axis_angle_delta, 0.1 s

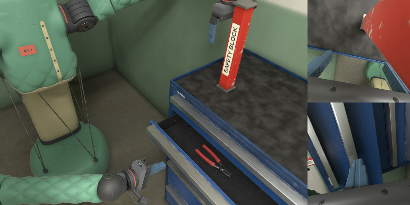R 836 183 76, 0 97 -25, 0 -25 -97, 0. L 690 568 418, 0 0 -100, 0 -100 0, 110. Camera 1261 -144 848, -62 43 -66, 57 82 0

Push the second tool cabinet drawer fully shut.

right position: 0.0 0.1 0.2
left position: 0.0 0.0 0.0; rotation: 0.72 -0.69 -0.11 0.1
